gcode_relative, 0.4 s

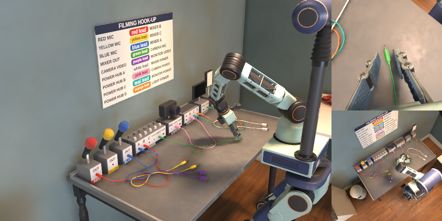R 351 -114 41, -25 -44 -86, -86 51 0, 32. Base. Camera -370 1453 899, 57 -73 -39, -79 -61 -3

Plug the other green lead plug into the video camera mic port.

G91 G1 X0.1 Y-0.2 Z-13.2
